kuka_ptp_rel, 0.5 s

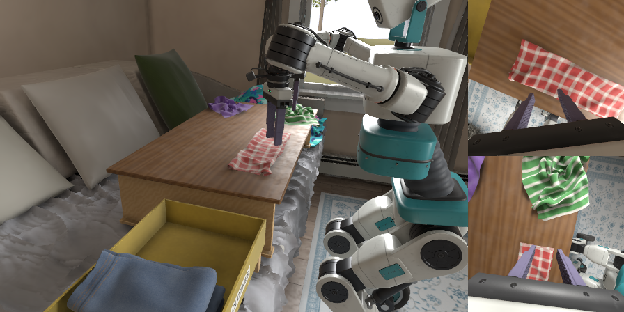R joints 112 50 -101 110 -74 92 -33, 421 -224 860, 0 -1 -100, -100 -2 0, 55. L joints 112 27 -103 109 107 -81 112, 398 78 832, 0 0 -100, 55 -83 1, 60. Torso joints 202. Base. Camera 193 1060 1184, 30 -87 -39, -94 -33 2

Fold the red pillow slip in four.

R: PTP_REL {A1 -1.62, A2 -1.35, A3 -0.43, A4 1.88, A5 -1.54, A6 -2.52, A7 3.03}
R: GRIP(52.4)
L: PTP_REL {A1 1.81, A2 7.10, A3 -2.53, A4 5.01, A5 -0.53, A6 0.74, A7 16.56}
L: GRIP(57.3)
SET_torso({t1 1.3})
